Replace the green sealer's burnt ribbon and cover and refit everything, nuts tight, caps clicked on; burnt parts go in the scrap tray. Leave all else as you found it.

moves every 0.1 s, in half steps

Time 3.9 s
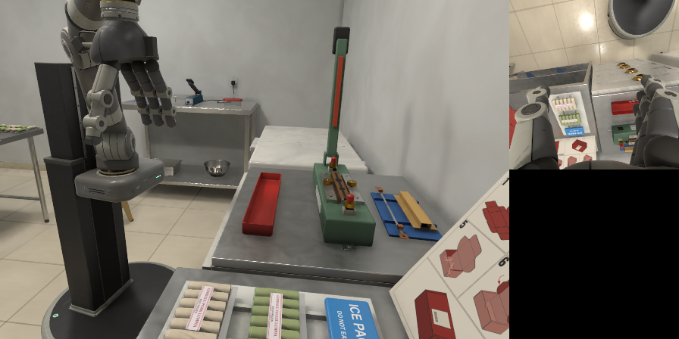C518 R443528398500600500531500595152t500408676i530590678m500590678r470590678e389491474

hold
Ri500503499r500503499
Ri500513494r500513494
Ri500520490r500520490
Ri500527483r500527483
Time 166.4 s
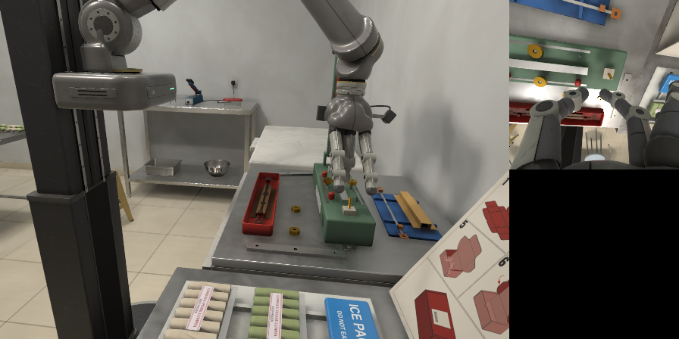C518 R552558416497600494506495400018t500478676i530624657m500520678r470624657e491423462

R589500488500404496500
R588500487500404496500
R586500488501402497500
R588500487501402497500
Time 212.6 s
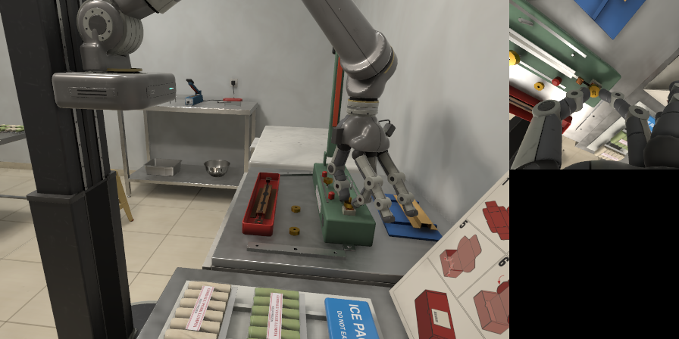C518 R555566407500600500544500410014t500481676i530624657m500518678r470624657e496430449

R500512500500606500500
R503512501500608500500
R504510498500608500500m500497499e518532550
R502510499500608500500m500496499
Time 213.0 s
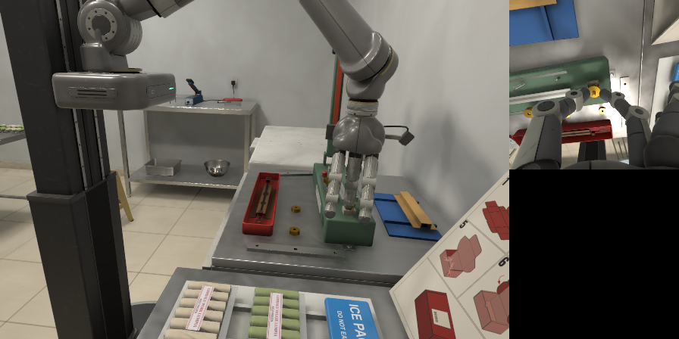C518 R554566407500600500467500406016t500481676i530624657m500520679r470624657e499435459

R500510500498606501500
R503510496498606501500t500504499i500497503m500490497r500498502
R502510495498608501500i500495504r500497503
R499508498498608501500i500494505m500491497r500495504
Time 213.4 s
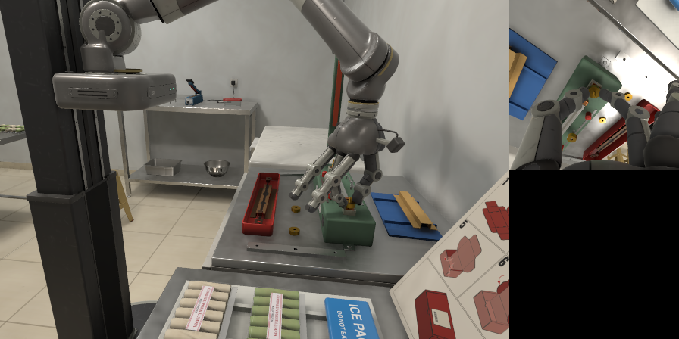C518 R555566407500600501405500468017t500479676i530622659m500519679r470623658e501441468

R498508501498600501500i500493505r500494505
R501508497498562501500i500495504r500494505
R498506492500522500500i500495504r500495504
R496506493500506500500t500507498i500496503r500494504
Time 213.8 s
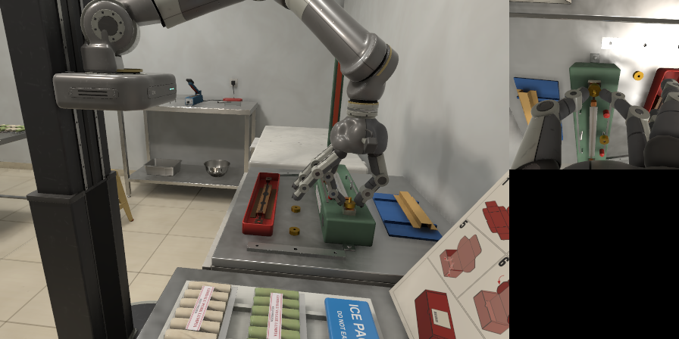C518 R555567408500600500401500514017t500479676i530616664m500519678r470617663e503445473

Rt500508497i500495504m500489496r500494504
Rt500509497i500494504m500488496r500494504
Ri500494504m500487496r500495504
Rt500510497i500494503m500486495r500494504
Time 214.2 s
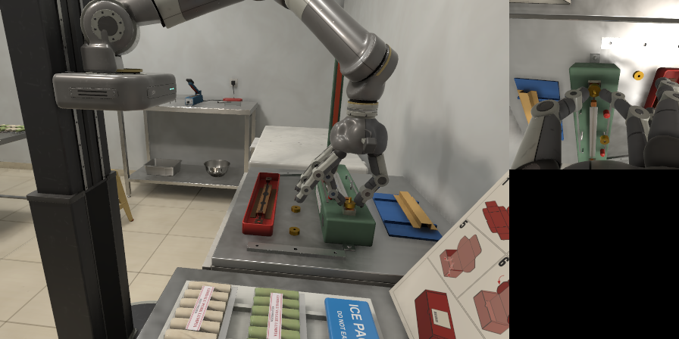C518 R555567408500600500401500514017t500479676i530609669m500519678r470609668e503446474

Ri500494503m500485495r500494504
R496506493498510501500t500511496i500494503m500484494r500494503
R496506493500546500500t500512496i500495503m500483494r500495503
R497506495500586500500t500513495i500495503m500482493r500495503
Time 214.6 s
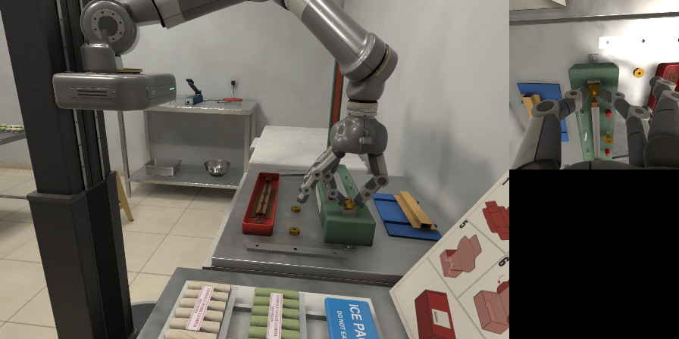C518 R555567408501600500402500521016t500479676i530602672m500519678r470603672e503447475

R498506496501604502500i500495503r500494503
R499504498501600502500t500509497i500497501m500486495r500497501
R500490500502564504500t500503499i500501499m500495498r500501499
R497478499505524504500t500499500i500503498m500501500r500504498
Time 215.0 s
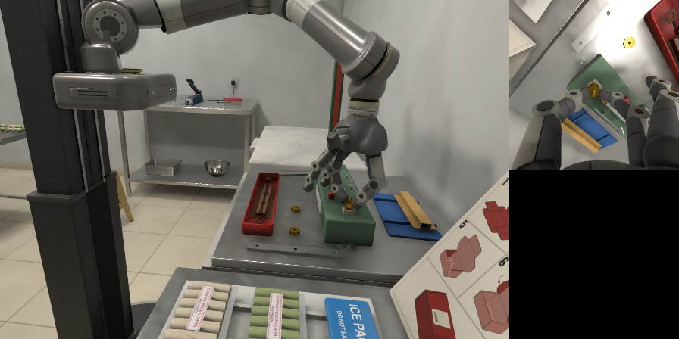C518 R555566408500600501440499580013t500480675i530597675m500516677r470598675e504453480

R496480497t500497500m500505501
R500492500501500502500i500511494r500511494
R501500502501500502500t500497501i500514492r500515490
Ri500514491r500516489
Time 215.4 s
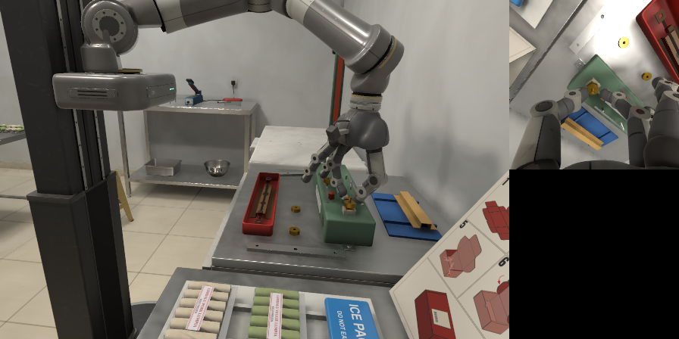C518 R555563407498600502442497581019t500478675i530605671m500521678r470606671e504452479

Ri500513491r500514490
Rt500499500i500510492r500509493
Ri500508494r500505496
Ri500505496
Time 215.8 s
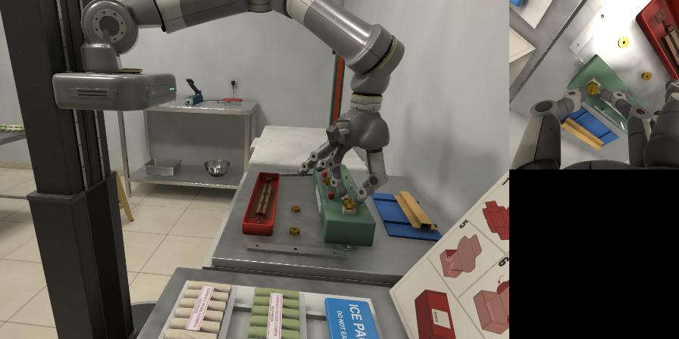C518 R555563407498600503442497582021t500477676i530622659m500521678r470622660e504452479

Rr500504496
R499504498496500497500r500502498
R500508500494492497500t500504500m500496500
R499506503496454497500t500503499i500499501m500496499
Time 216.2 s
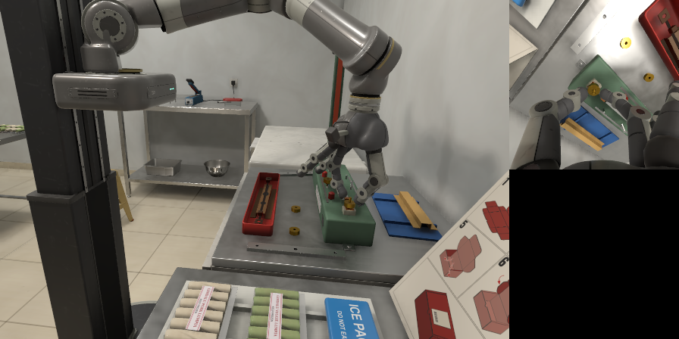C518 R555564407499600501441499581021t500476676i530624657m500521678r470622659e504453480

R498502501499412498500t500503500i500500499m500497500
R498500496500392500500t500503499i500499501m500495498r500502498
R499498498500388500500t500507498i500494505m500489496r500499501
R502498499500390500500t500501500i500501500m500498500r500502498
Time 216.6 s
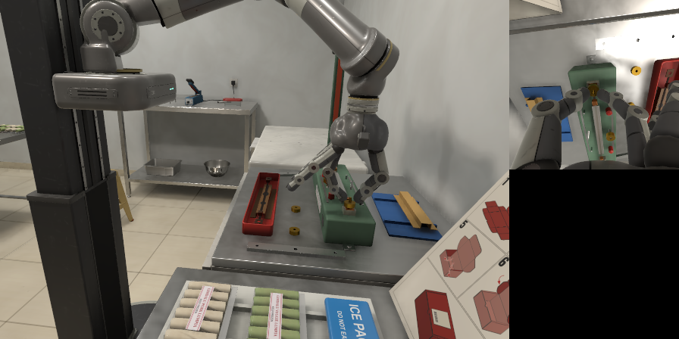C518 R554564407500600500401500517009t500481675i530623659m500513676r470621660e502444474

R500500500500390500500t500504499i500497502m500495499r500501499
R499500498500390500500t500498501i500503497m500506502r500504496
R501500497500390500500m500505502
R502500499500390500500
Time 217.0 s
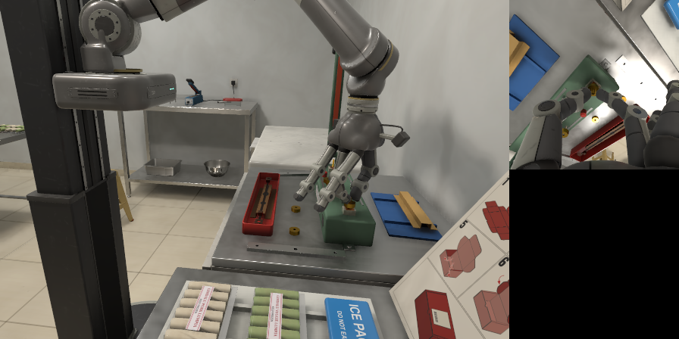C518 R554564407500600500416500445007t500483675i530622659m500513677r470621660e499436464

R500500500500390500500r500503497
R500498500501390502500
R500500500501398502500
R500508500500438500500r500503497
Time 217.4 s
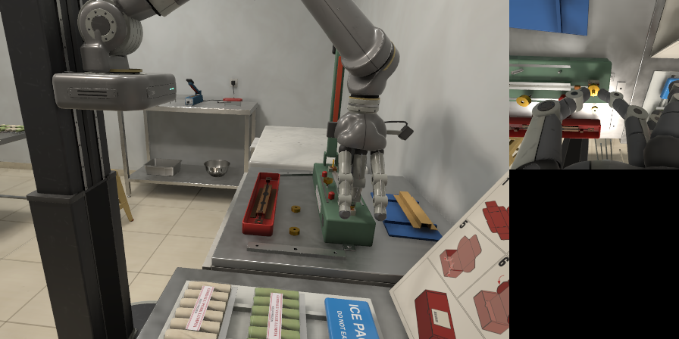C518 R555565407500600499495499400012t500481675i530624657m500516678r470620661e497431454

R500512500502488499500
R498510501502544499500r500503497e511516521
R498506501500582500500t500495500m500505500r500503497e516522542
R501494502496562502500t500494501m500506500r500503497
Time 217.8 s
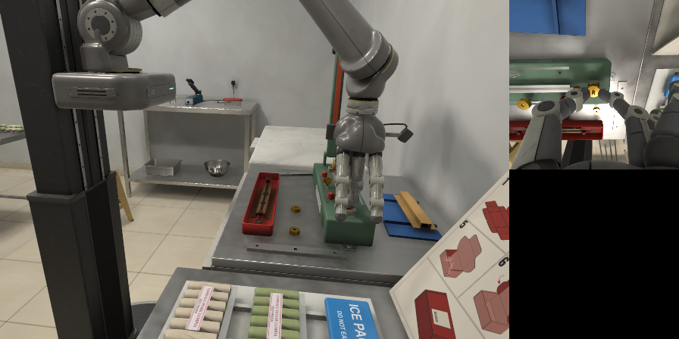C518 R555566407500600500482500402013t500481675i530624657m500517678r470618663e498433457

R501484502493524504500t500494501m500506500r500503497
R500484500t500497500m500502500r500504497
Rt500499500
Rt500501500m500499500r500506495
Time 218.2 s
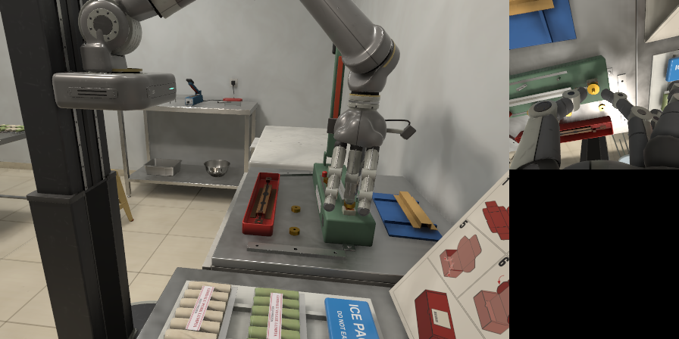C518 R555563407499600497463497407024t500475676i530624657m500523678r470618663e498433461

R500500500r500505496
Rm500499500r500505496
hold
hold
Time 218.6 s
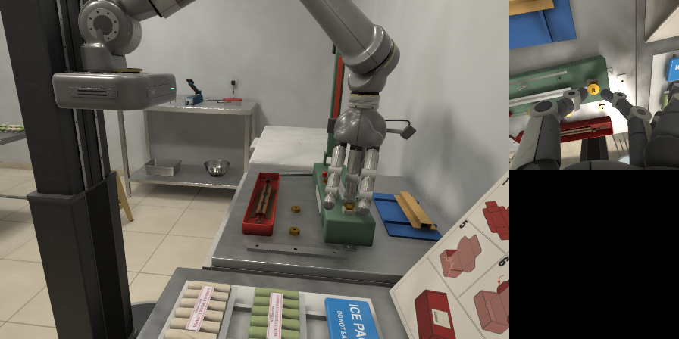C518 R555563407498600497463497407022t500476676i530624657m500522678r470623658e498433461

R495480516t500498500m500502500r500502498
R488462536497500499500
R479470563
R475494577498500501500
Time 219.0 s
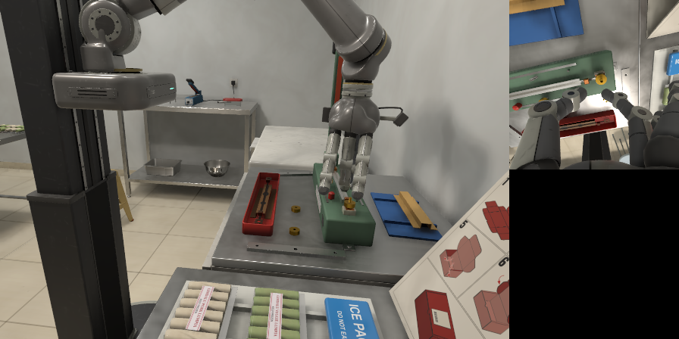C518 R552558415499600496463496407025t500475676i530624657m500524678r470623659e494427468

R482518564
R488532541499500503500
R494524519
R497510506
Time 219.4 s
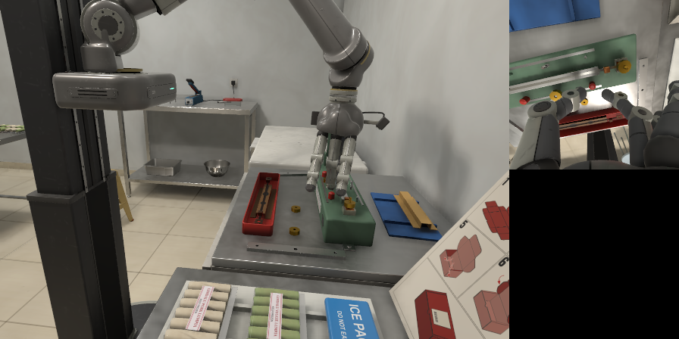C518 R549562425498600495463495407026t500474676i530624657m500524678r470623659e493427474

hold
hold
hold
R502518499
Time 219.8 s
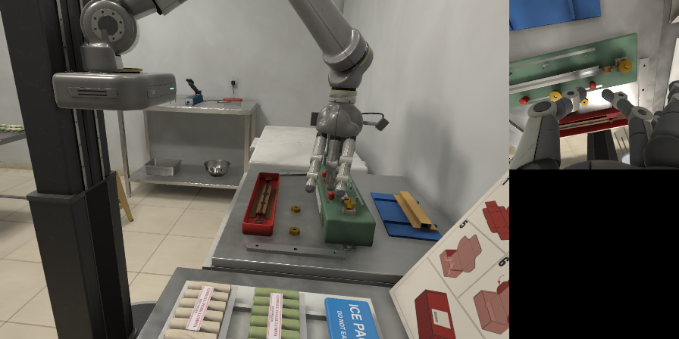C518 R549563425498600495463495407026t500474676i530624657m500524678r470623659e493427474

R500534500
R500534500
R500524500t500505500m500496500r500502498
R500514500m500495500
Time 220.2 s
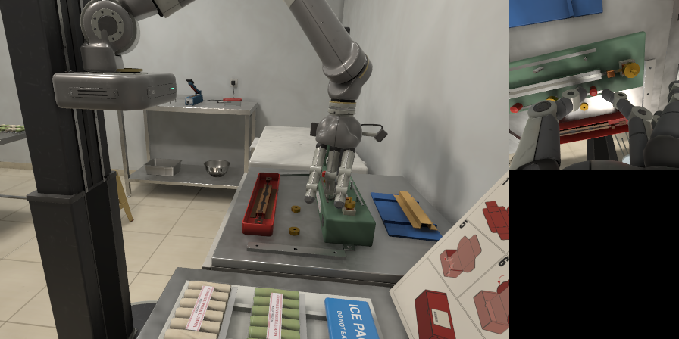C518 R549569425498600495463495407024t500475676i530624657m500523678r470623659e496431473

R500506500t500505500m500495500
Rt500505500m500495500
Rt500505500m500495500
Rt500505500m500495500
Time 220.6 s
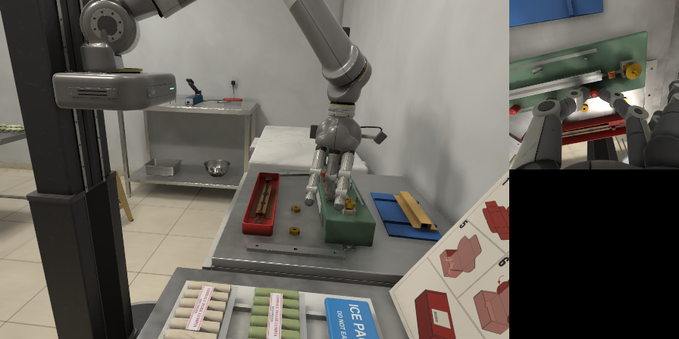C518 R549570425498600495463495407013t500481676i530624657m500517678r470622659e496432473

Rt500502499m500497499
R500498500t500505498i500497503m500492497r500501499
R500494500t500508496i500494505m500487494r500497503
R500486500t500509496i500492506m500485494r500493506
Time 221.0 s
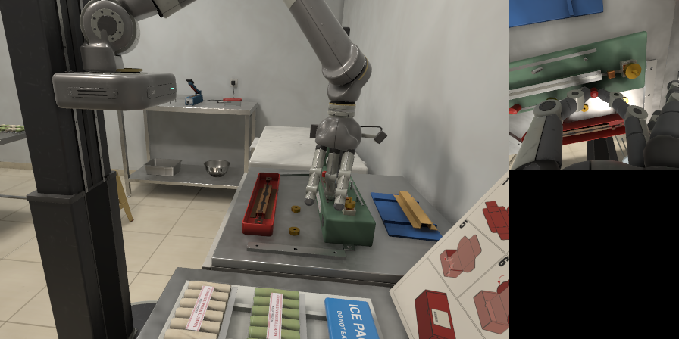C518 R549570425498600495463495407010t500482676i530622659m500516678r470621661e496431473

R500480500t500510496i500492506m500485494r500491507
R499470498i500492506r500492506
R500450496t500509497i500492505r500494504
R504434486i500492505r500495503
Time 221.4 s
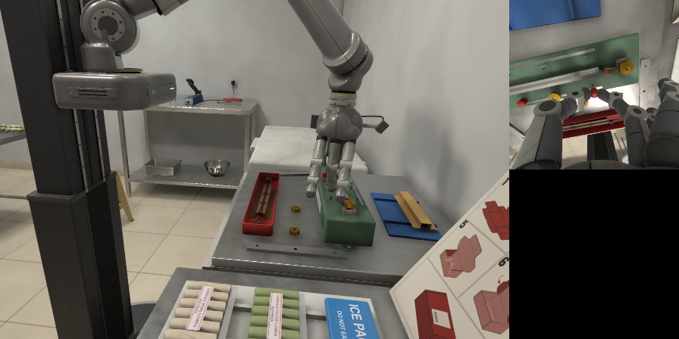C518 R549564425498600495463495407009t500483675i530613666m500516678r470612668e493427474

R516448453i500492505r500495503
R525478423i500492504r500494504
R524510419i500492504r500494504
R519526438i500493504
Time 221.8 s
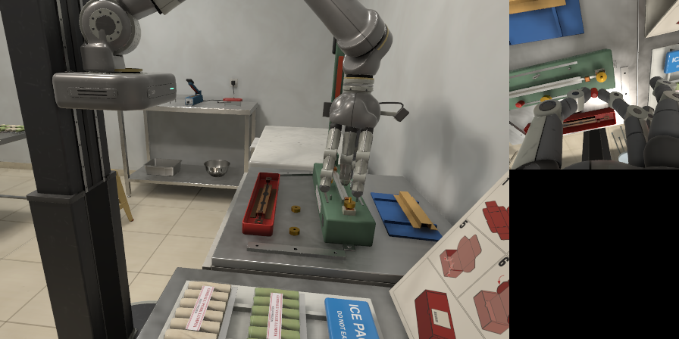C518 R553556413498600495463495407009t500483676i530602672m500516678r470605672e495428466

R508524468r500499500
R502516492i500495503
R501510502r500500499
R498508501r500497502
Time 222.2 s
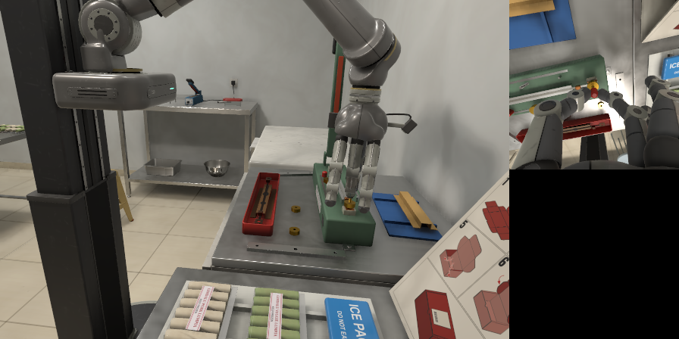C518 R555561407498600495463495407009t500483676i530595676m500516678r470602673e497432463

Rr500495502
R500502500
hold
Rr500497501
hold
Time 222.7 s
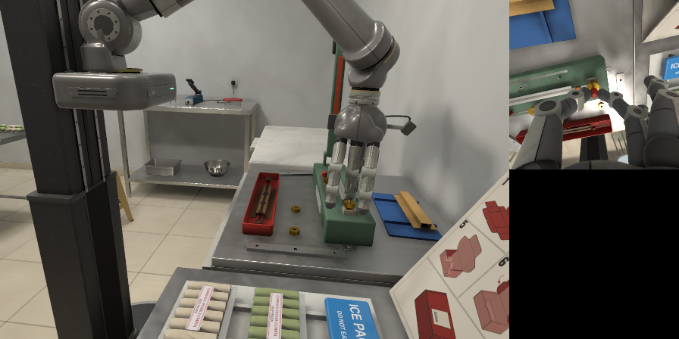C518 R555561407498600495463495407009t500483676i530595676m500516678r470595676e497432463

hold
R500500500
R501504502
hold
R502504499
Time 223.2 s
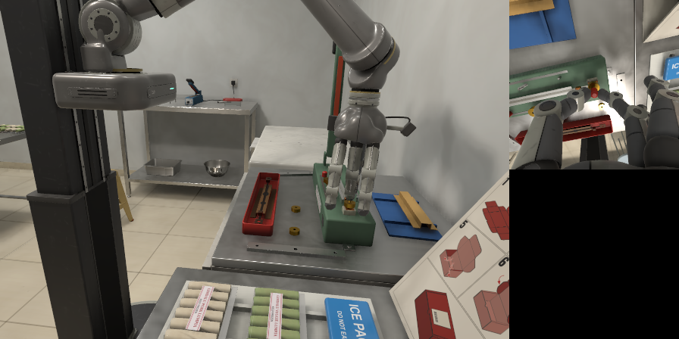C518 R555562407498600495463495407009t500483676i530595676m500516678r470595676e498433463

R502504499
R500506500
R500506500
R500506500
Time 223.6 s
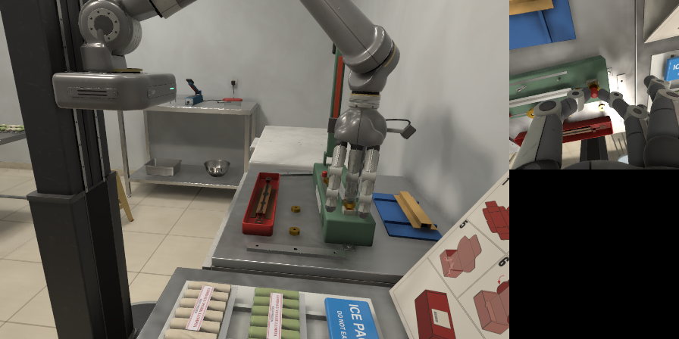C518 R555563407498600495463495407009t500483676i530595676m500516678r470595676e498433463

hold
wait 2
R500500500
hold
hold
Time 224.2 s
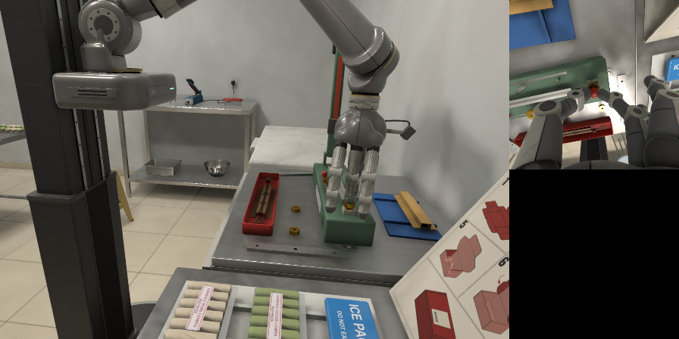C518 R555564407498600495463495407009t500483676i530595676m500516678r470595676e498434463

R499502498t500518492i500504498m500472486r500504498
R499504498t500529485i500506497m500456473r500505498
R499508498t500535479i500503499m500449464r500503499
R499510498i500499500r500499501
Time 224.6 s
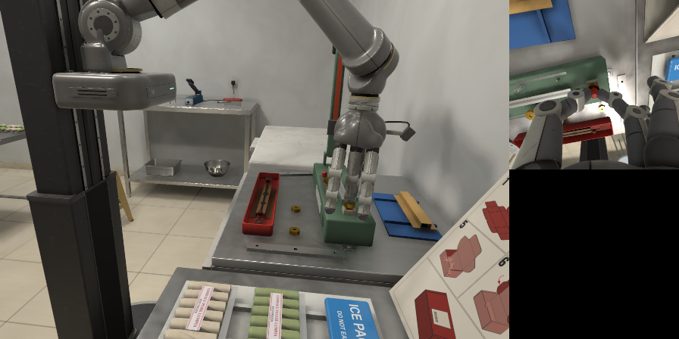C518 R555564407498600495463495407007t500484675i530599674m500515677r470599674e498434462

R499514498i500497501r500496502
R499518498i500497501
R499524498t500533481i500498501
R499526498
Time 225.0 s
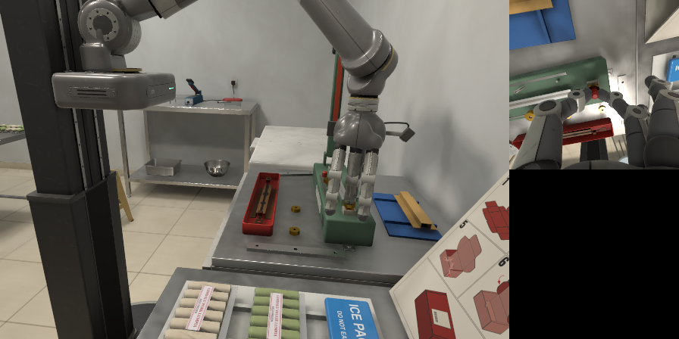C518 R555565407499600495463495407007t500485674i530595676m500515677r470596676e499434462

R499526498
hold
hold
R498514496
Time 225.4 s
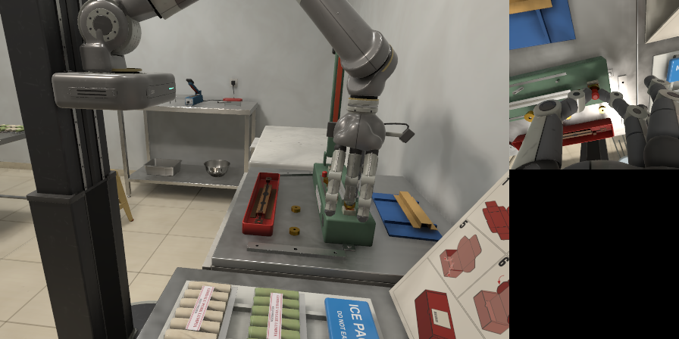C518 R555565407499600495463495407006t500485674i530595676m500515677r470596676e499435462

R498506496
R498500496
R498494496
R498494496
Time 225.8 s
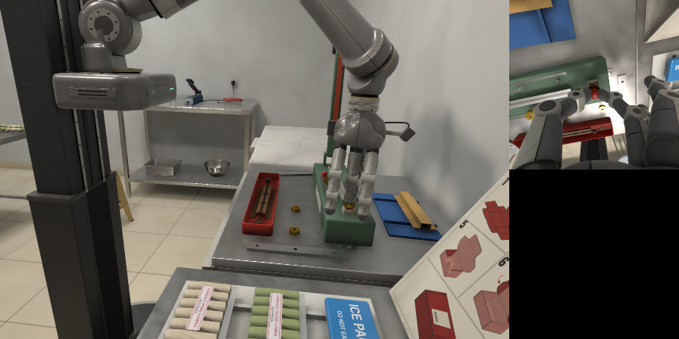C518 R555564407498600495463495407007t500485674i530595676m500515677r470596676e498434462

hold
hold
hold
R499502498
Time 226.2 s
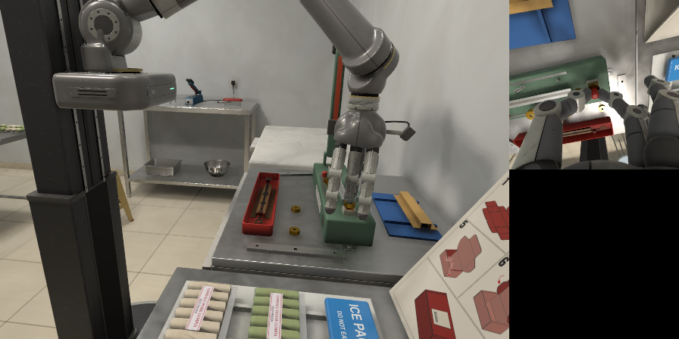C518 R555564407498600495463495407007t500485674i530595676m500515677r470596676e498434462

R499504498t500526487m500459476r500499500
R499504498t500509496m500485494
Rt500499500m500501500r500501500
Rt500498500m500502500r500501500
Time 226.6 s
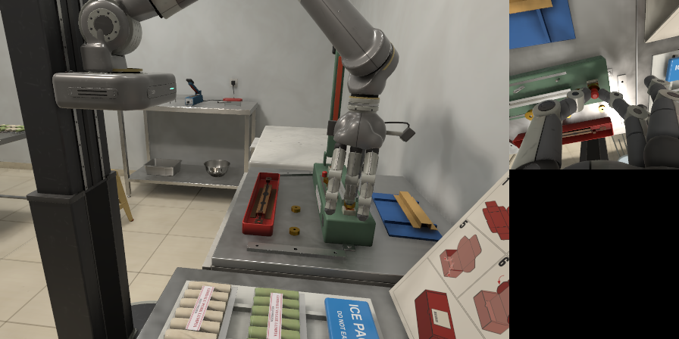C518 R555564407498600495463495407011t500483675i530595676m500517678r470596676e498434462

R499502498t500498500m500502500
hold
hold
Rt500500499
hold
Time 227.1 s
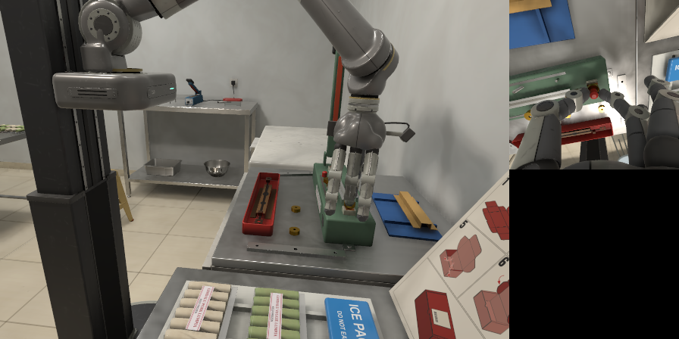C518 R555565407498600495463495407014t500481675i530595676m500518678r470596676e499434462

hold
hold
R500490500
R500478500
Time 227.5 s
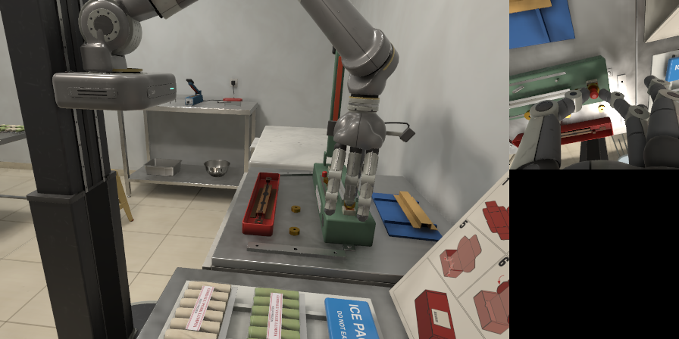C518 R555565407498600495463495407014t500480674i530595676m500518678r470596676e498434462

R500474500
R500476500
R500486500
hold
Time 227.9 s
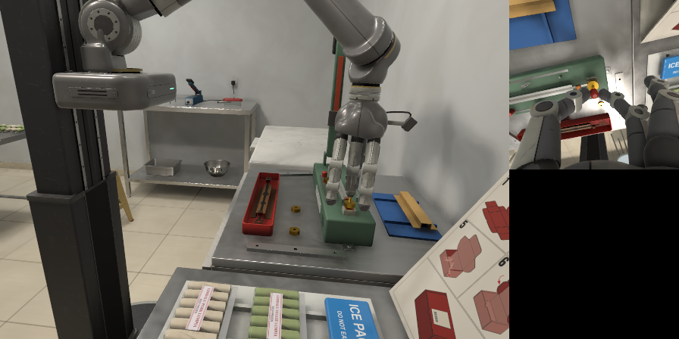C518 R555559407498600495463495407014t500481674i530595676m500518678r470596676e497431463

hold
Rt500500502i500530481m500496500r500529481
Rt500501502m500495500
Rm500495500
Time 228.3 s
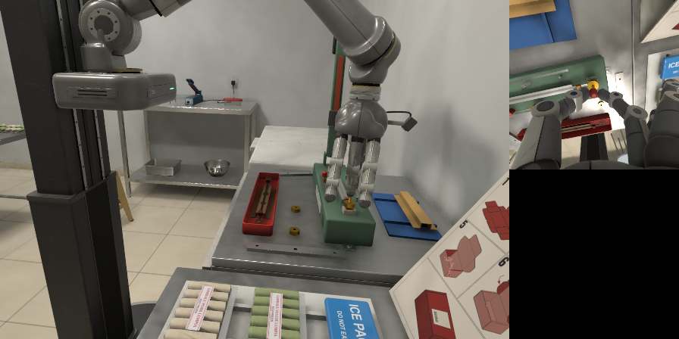C518 R555559407498600495463495407012t500480676i530621660m500516679r470621660e497431463

Rt500505498i500506495m500490496r500506495
Rt500519491i500498501m500470484r500498501
Rt500531483i500494505m500455470r500494505
Rt500534480i500492506m500451465r500492506
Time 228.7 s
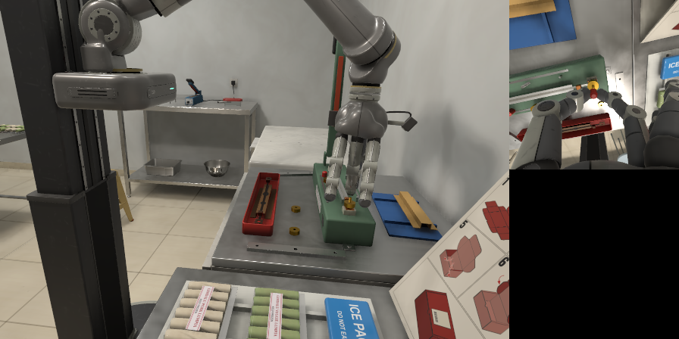C518 R555559407498600495463495407007t500483674i530620661m500513677r470620661e497431463

R499506498t500534481i500492506m500450465r500492506
R499514498i500492506r500492506
R500518500t500532482i500492505r500492505
R500518500i500492505r500492505
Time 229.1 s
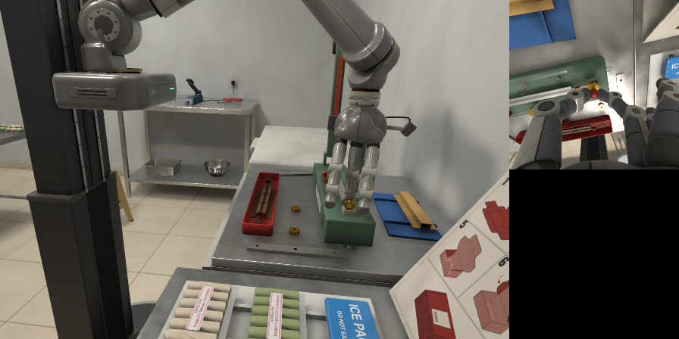C518 R555562407498600495463495407007t500483674i530611668m500514677r470611668e498432462

R500518500i500492505r500492505
R500516500i500492505r500492505
R500514500i500492505r500492505
R500512500
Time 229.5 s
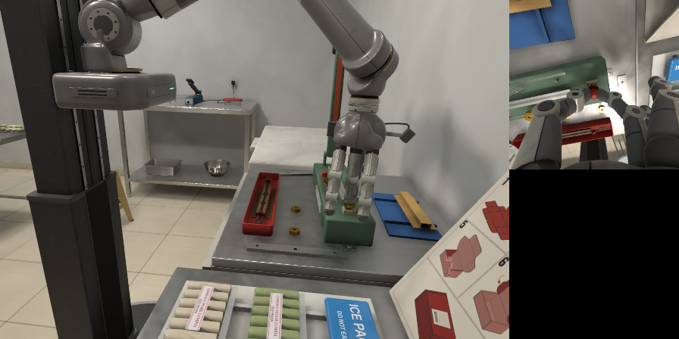C518 R555565407498600495463495407007t500483674i530600674m500513677r470600674e499434462

hold
R500508500
R500496500
R500480500
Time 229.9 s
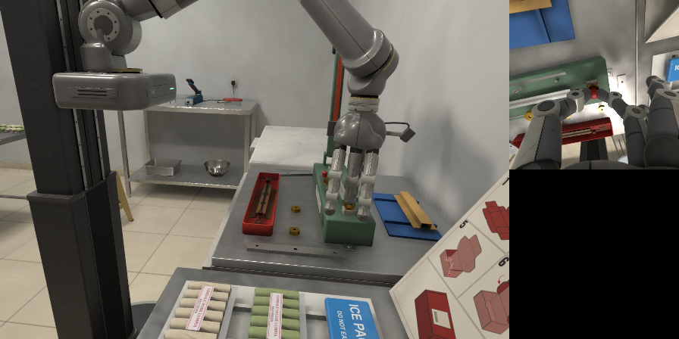C518 R555564407498600495463495407007t500484674i530598676m500514677r470598676e499434462

R500472500
R498470501t500525488i500500499m500460476
R499482498t500509497i500500499m500485494
Rt500499500i500501500m500501500
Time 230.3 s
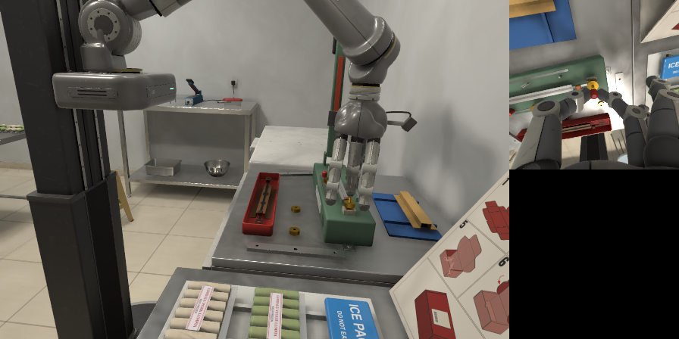C518 R555559407498600495463495407008t500483674i530597675m500514678r470598676e497431463

Rt500498500i500501500m500502500
Rt500497499m500502499
hold
hold
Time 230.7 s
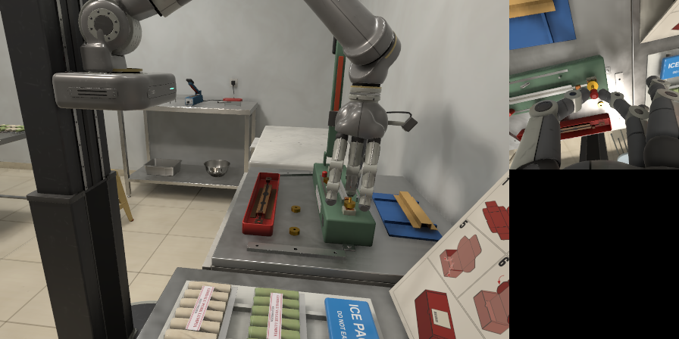C518 R555559407498600495463495407014t500480674i530598675m500517677r470598676e497431463

hold
R500502500
R500510500t500500501i500506497m500503501r500506497
R500518500t500499502i500516491r500514491
